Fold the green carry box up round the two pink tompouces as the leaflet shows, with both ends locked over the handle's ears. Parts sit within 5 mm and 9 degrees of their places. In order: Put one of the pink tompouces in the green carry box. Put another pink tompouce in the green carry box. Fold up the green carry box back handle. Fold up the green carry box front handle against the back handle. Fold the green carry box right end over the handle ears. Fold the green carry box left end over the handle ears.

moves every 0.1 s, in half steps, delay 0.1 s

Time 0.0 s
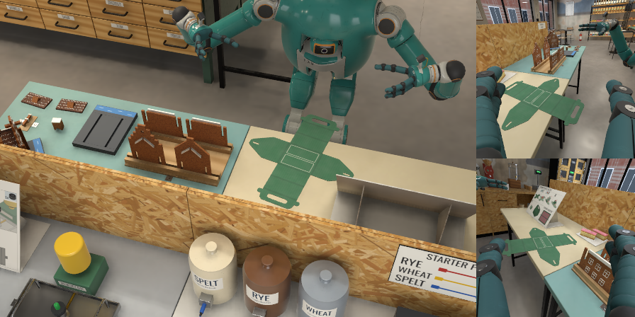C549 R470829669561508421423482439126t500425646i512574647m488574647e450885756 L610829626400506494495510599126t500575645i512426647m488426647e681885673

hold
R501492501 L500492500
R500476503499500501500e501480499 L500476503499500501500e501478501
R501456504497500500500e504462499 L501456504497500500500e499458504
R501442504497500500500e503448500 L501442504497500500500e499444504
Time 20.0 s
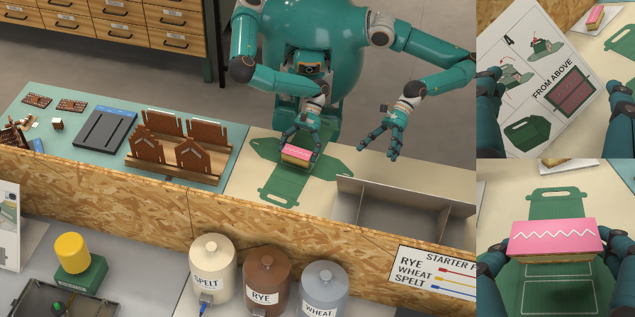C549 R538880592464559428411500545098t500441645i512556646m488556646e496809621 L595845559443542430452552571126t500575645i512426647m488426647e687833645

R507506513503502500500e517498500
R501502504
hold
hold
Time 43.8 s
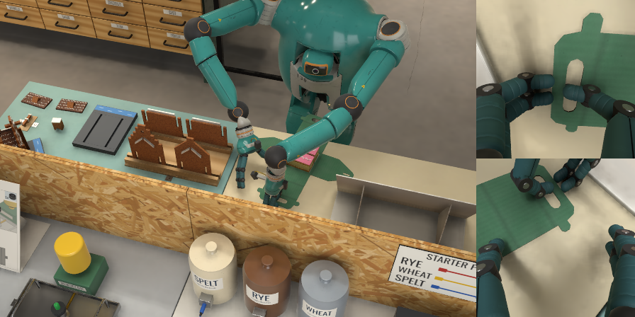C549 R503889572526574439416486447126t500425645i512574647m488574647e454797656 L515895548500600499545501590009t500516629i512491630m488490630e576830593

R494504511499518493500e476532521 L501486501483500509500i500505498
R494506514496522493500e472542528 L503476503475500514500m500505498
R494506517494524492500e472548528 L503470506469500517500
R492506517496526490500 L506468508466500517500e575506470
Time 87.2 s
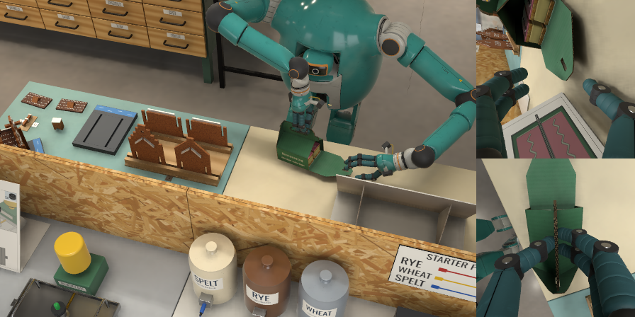C549 R543857599514598484445494417000t500492645i512509647m488509647e474777646 L582880569415550519551586506070t500544645i512457646m488458646e682846614

L472500523e499496496
L466496526
L468492524500500503500
R503500500501500501500 L472482520503500508500
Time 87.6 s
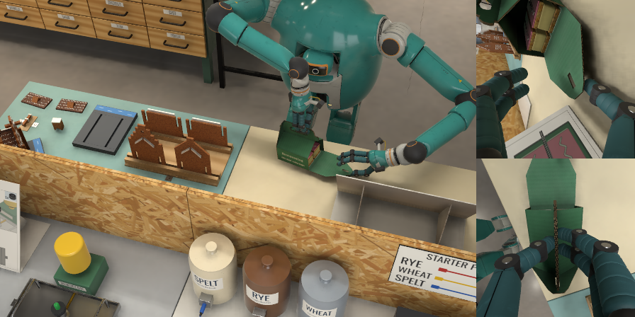C549 R543857599514598484445494417000t500492645i512509647m488509647e474777646 L576880574415549519551586506070t500544645i512457646m488458646e682845613

R504502499 L477470517503500514500
R507504496503500503500 L482462516504500518500
R508506494504500507500 L483458517506500520500
R510508493506500508500 L480458517506500520500
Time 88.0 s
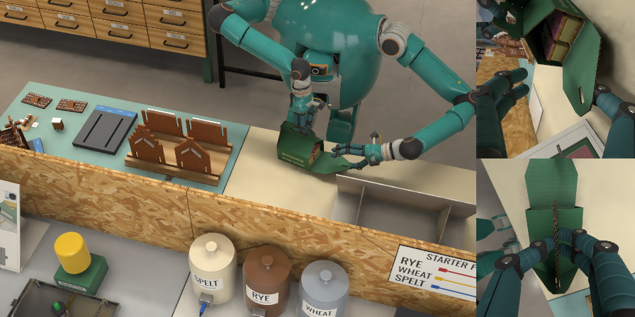C549 R544858598511598486445494417000t500492645i512509646m488509647e477777644 L571872578410538520540591509070t500545645i512457646m488458646e681849615

R511508494506500508500 L477462520503500520500
R508510494504500507500 L473468521503500520500t500499500
R508508494504500507500e528498489 L472474523504500518500e490524507
R507506496 L472480523504500518500e487526507
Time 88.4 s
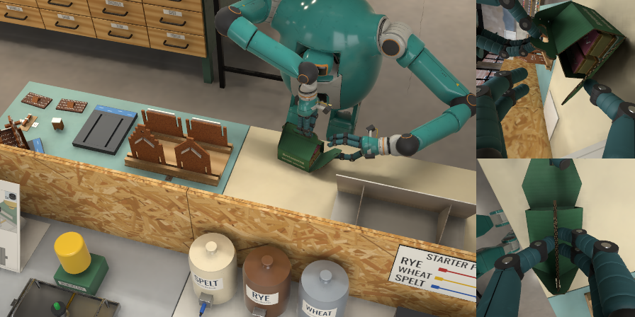C549 R546860597505599489445494416000t500492645i512509646m488509647e483777641 L566865582405524521527596512070t500545645i512457646m488458646e680854617

R506504497501500504500 L473484521504500518500
L477492517504500513500
L486494511503500508500
R501504499 L493498504
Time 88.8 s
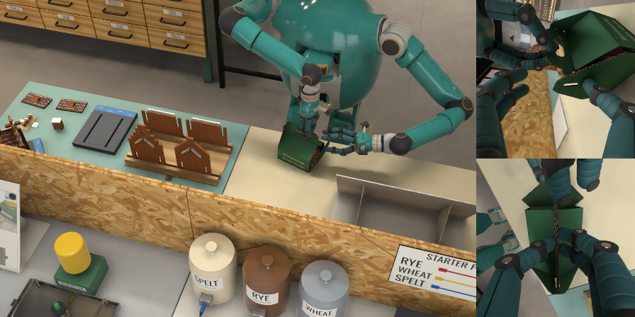C549 R547860597503599490445494416000t500492645i512509646m488509647e485777641 L561862586403514521518597514070t500544645i512457646m488458646e677859618

hold
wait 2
L499500501t500499501
L494500503
L492498506
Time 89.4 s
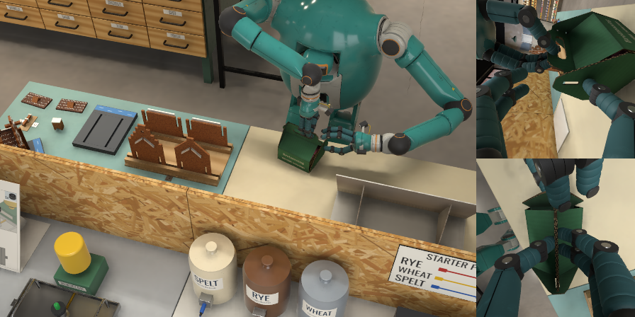C549 R547860597503599490445493416000t500492645i512509646m488509647e485777641 L560862587403514521517597514069t500543646i512457646m488458646e677860618

L492498506
L492500506
L492500506t500500499
L492500506t500501499
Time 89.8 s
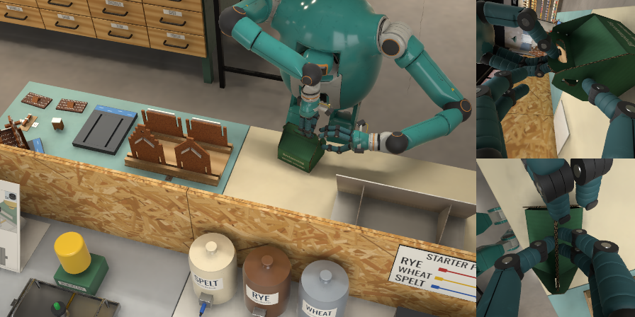C549 R547860597503599490445493416000t500492645i512509646m488509647e485777641 L558862588403514521517597514069t500543646i512457646m488458646e676860618

L492500506
L490500507
R500500500 L500500500t500501500
hold
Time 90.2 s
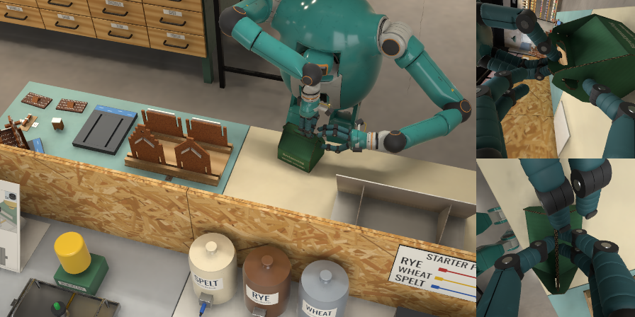C549 R547860597503599490445493416000t500492645i512509646m488509647e485777641 L557862589403514521518597514069t500544645i512457646m488458646e676860617

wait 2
Ri500493497m500494497
hold
Rt500508497i500494497m500494498
Rt500504498i500497499m500497499 L504500499
Rt500499500i500501500m500500501 L510500493
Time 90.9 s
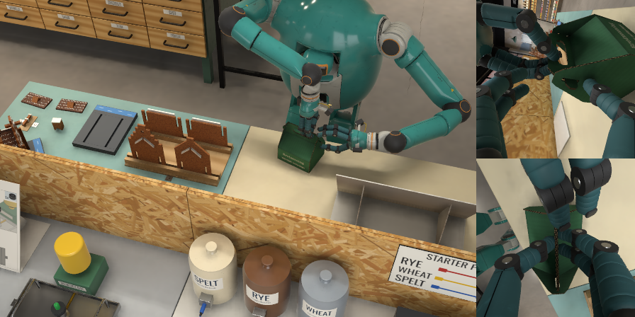C549 R547860597503599490445494416000t500492645i512509646m488509647e485777641 L557862588403514521517597514070t500544645i512457646m488458646e676860618

Rt500498500i500502500m500501500 L521500487
Rt500497500i500503500m500503500 L532498482
R500498500t500496500i500504500m500504500 L545492486
R500490500t500490500i500508500m500509500 L558484496
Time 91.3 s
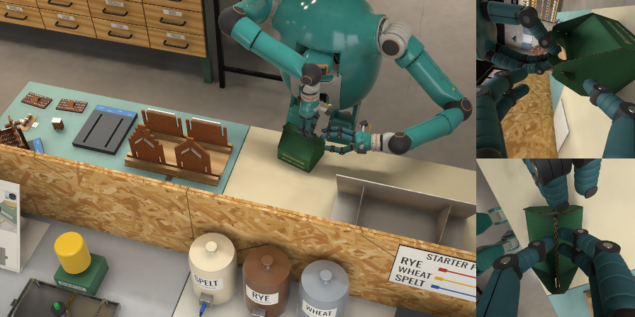C549 R547860597504599490445494416004t500490646i512512646m488511647e485777641 L563861586403514521517597514070t500544645i512457646m488458646e679859620

R500478503t500483500i500516500m500516500 L566472510
R497466506t500479500i500520500m500520499 L574464523e551464545
R489460511496502496500i500515500 L571462528e550460547
R479460518491504489500 L561464530
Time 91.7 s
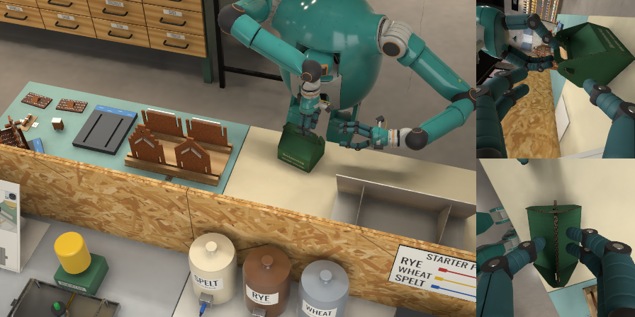C549 R546855597504599490445493417038t500472646i512528647m488527647e483773644 L578855588403514521517597514070t500544645i512457646m488458646e689852630

R465468524486508480500 L547472524
R452476531482510473500m500501500 L530482516
R443482537479512468500 L516490507
R442484538477514466500e396512599 L506496503
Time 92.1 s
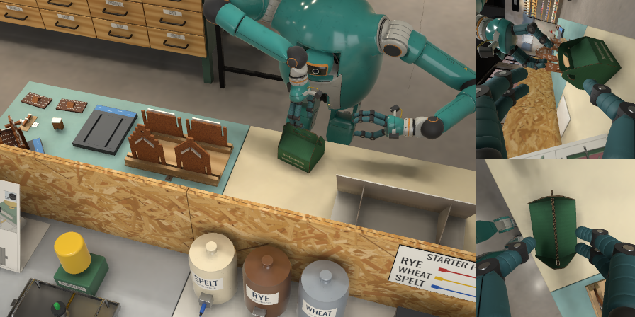C549 R539848603519596477439493421050t500466646i512533647m488533646e463772658 L587850593403514521517597514070t500544645i512457646m488458646e693849636

R443486540476514468500e405514609
R445486541474512466500e414526618
R448488538479512468500
R452490534480510472500
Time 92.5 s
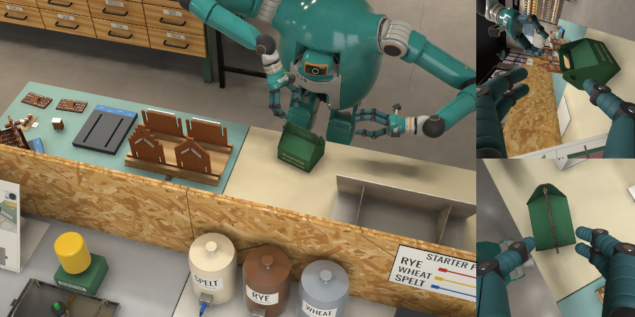C549 R527845611538582458430496429050t500466646i512533647m488533646e445777682 L587849593403514521517598514070t500544645i512457646m488458646e693849636

R463492526484508479500
R477494517491506486500
R490498507496502493500
R496500501497500497500
